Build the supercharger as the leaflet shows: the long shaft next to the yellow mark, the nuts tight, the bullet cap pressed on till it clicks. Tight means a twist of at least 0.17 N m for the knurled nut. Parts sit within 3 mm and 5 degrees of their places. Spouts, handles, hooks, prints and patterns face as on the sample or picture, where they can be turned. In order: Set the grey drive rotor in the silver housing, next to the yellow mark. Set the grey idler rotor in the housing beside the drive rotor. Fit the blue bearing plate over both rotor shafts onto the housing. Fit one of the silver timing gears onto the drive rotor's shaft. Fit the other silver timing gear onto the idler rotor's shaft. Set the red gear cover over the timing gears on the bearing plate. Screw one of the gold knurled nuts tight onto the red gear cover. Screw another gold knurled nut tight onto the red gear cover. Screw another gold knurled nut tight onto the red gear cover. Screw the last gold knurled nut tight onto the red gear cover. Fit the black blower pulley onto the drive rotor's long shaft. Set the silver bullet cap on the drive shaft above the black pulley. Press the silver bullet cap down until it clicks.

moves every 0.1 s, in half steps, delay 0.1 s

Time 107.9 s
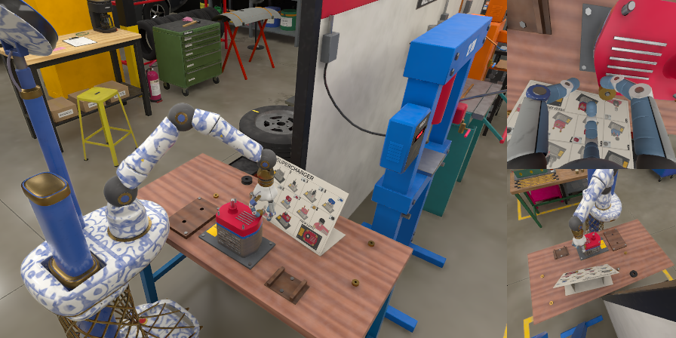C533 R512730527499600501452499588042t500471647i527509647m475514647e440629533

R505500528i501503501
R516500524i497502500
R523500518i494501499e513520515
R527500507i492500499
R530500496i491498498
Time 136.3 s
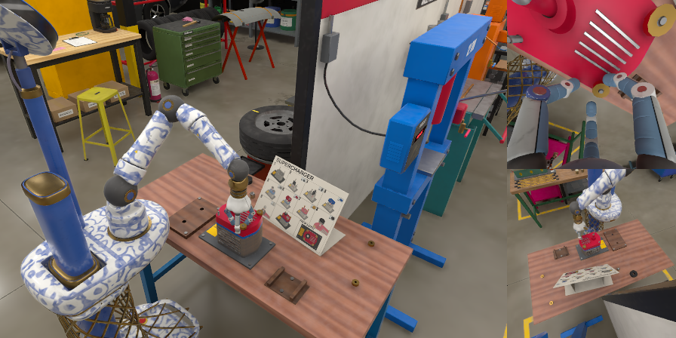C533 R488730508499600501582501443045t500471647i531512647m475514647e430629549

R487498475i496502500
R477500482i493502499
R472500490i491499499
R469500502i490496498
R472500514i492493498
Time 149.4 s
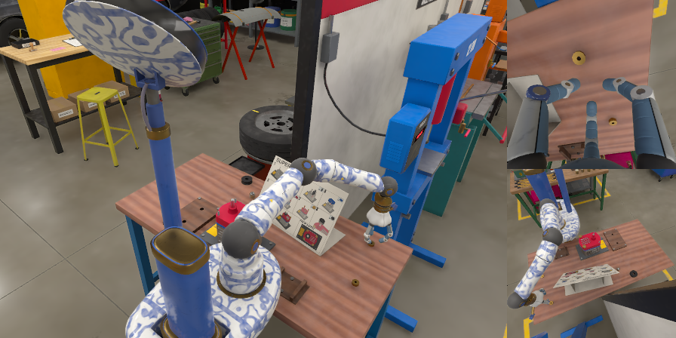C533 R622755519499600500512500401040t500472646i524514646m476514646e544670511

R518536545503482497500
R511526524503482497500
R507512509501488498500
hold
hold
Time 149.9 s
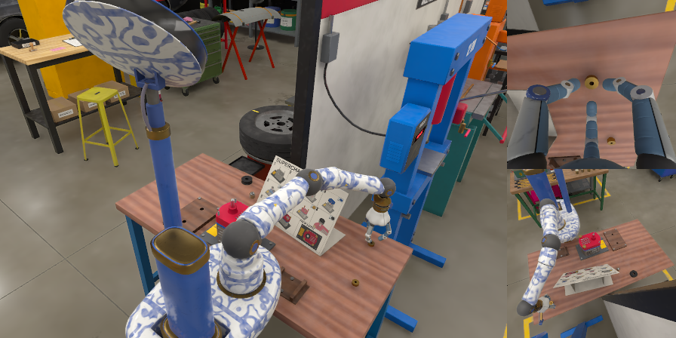C533 R625762527499600500525500403040t500472646i524514646m476514646e549679508

hold
hold
hold
R498510499
R496520498
R496530498
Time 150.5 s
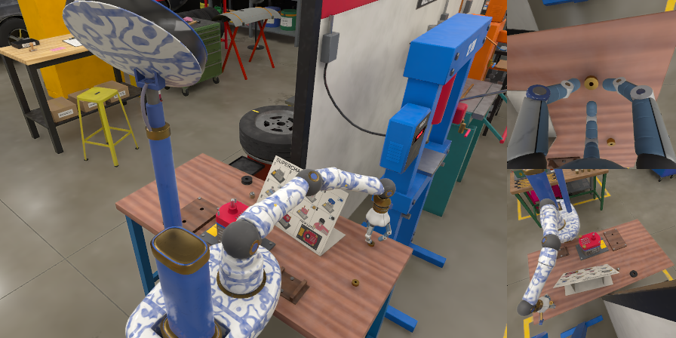C533 R625763527499600500525501403040t500472646i524514646m476514646e549680508

R498534499
R501530498
R500522500
R500512500
hold
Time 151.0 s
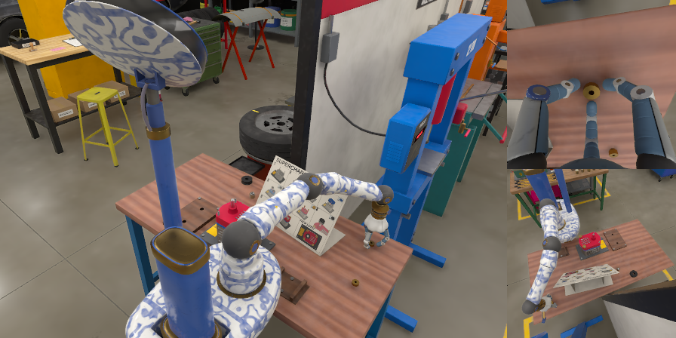C533 R625771527499600500525501403040t500472646i524514646m476514646e550684508

hold
Rt500502500i498499500m502499500
Rt500508500i493496500m507496500
Rt500512500i490494500m510494500
Rt500512500i490494500m510494500
Rt500502499i497498499m503498499
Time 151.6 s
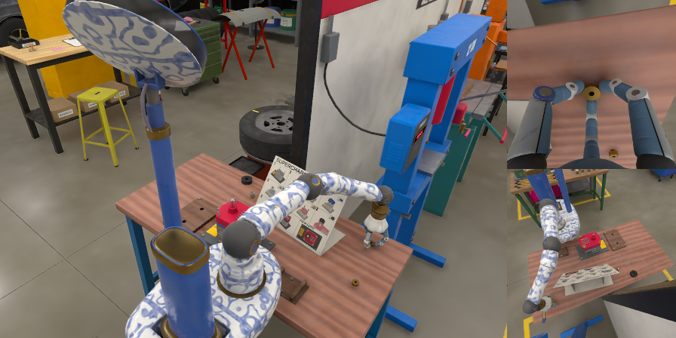C533 R625771527500600501525501403025t500481647i517510647m482511647e550684508

Rt500504497i494496496m506496496
Rt500508495i489493493m511493493
hold
hold
hold
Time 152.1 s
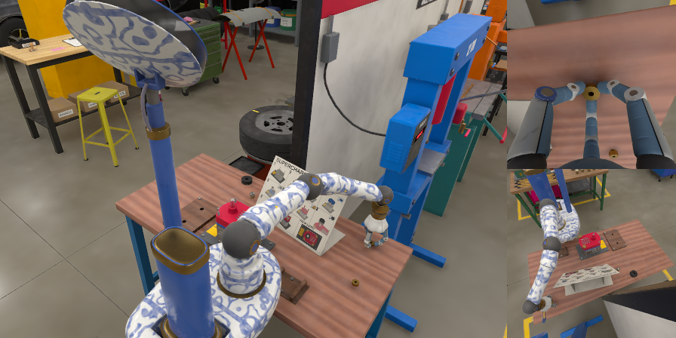C533 R625771527500600500525501403021t500481646i516509646m484509646e550684508

R496490489499494502500
R492482473499486502500
R483476445500476500500e478460516
R469472421500470500500e465442520
R453466412500466500500e463434519
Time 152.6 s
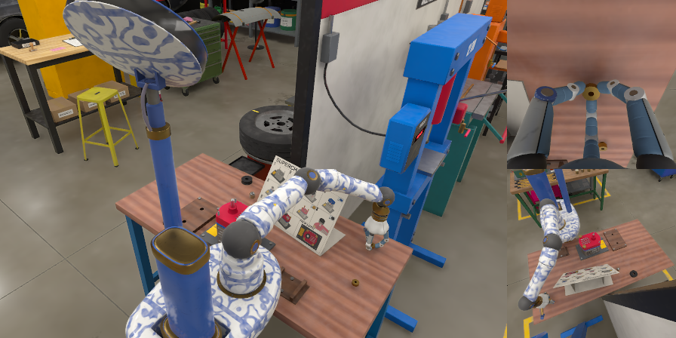C533 R622767519499600501537501407021t500481646i516509646m484509646e547679509

R440462413499464502500
R429456423499464502500
R420452437499466502500
R410448457497466501500e438422508
R405446474497464501500e427426508
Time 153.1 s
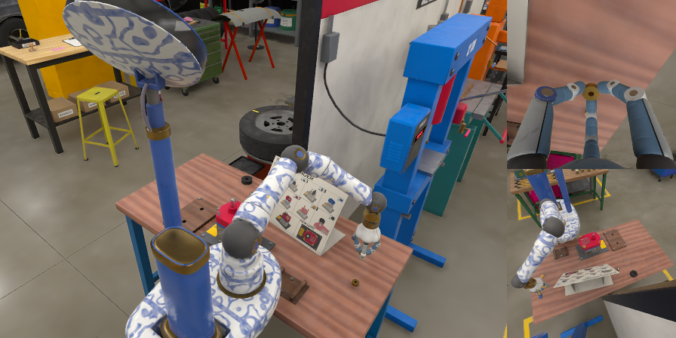C533 R605756499500600502564502423021t500481646i516509646m484509646e536659512

R404446491497464501500e420428503
R402446505498464504500e417430496
R403446517498464504500e410434491
R406448527499466502500e406438485
R406452536499466502500e404442480
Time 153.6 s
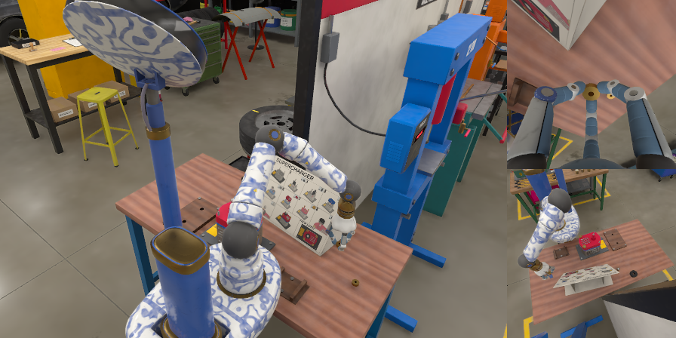C533 R580742499499600501585501448021t500481646i516509646m484509646e515639512

R406452542499464502500e405448474
R408454545499464502500
R409456548500466500500
R410456551500466500500
R410458552499466502500e418472458
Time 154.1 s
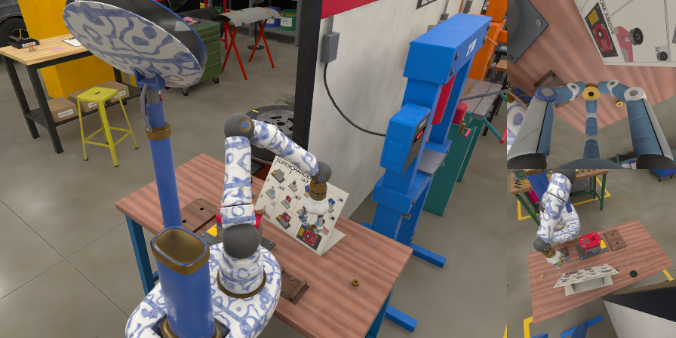C533 R556731510500600501597501477021t500481646i516509646m484509646e490625503

R411460555499464502500e426480459
R412462558499464502500t500509496i491493495m509493495
R412464558500466500500
R410466557500466500500
R410468557502466501500e454492460
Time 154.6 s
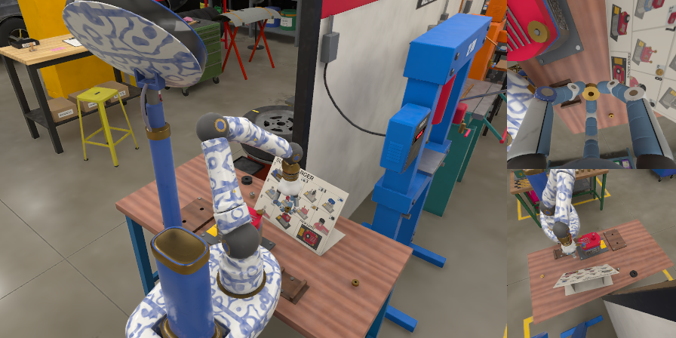C533 R532720524500600501600500508021t500481646i516509646m484509646e471619491

R410470557501466503500e460496467
R408472556501466503500e464498471
R406476555500464500500
R405480553502464501500
R405486553502466501500
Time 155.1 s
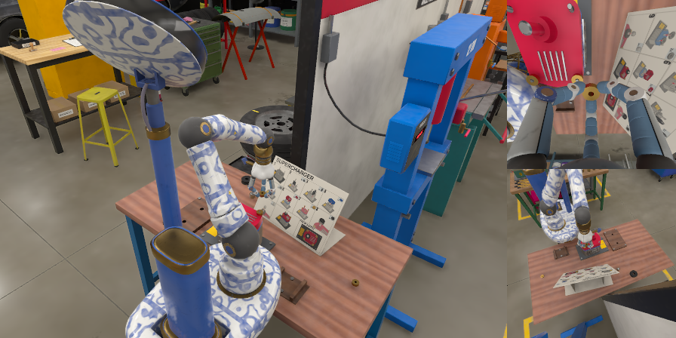C533 R507713538500600501592500540021t500481646i516509646m484509646e459618482

R405496548501466503500
R410510542500466500500e473514501
R426526531502464501500e475516507
R446538520502464501500
R470540509501466503500
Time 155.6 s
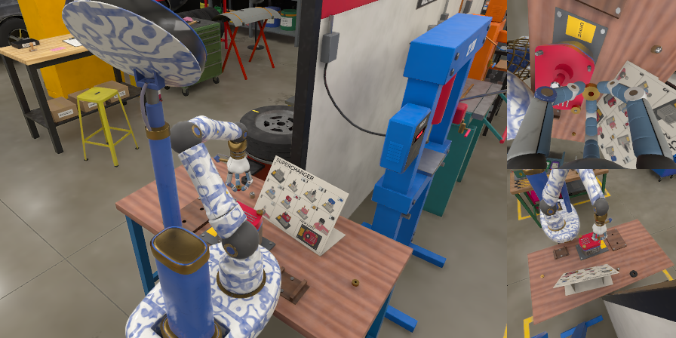C533 R484716548499600501575500567021t500481646i516509646m484509646e452621480

R488532503502468501500
R497518501502480501500
hold
hold
R501498498500500500500
hold
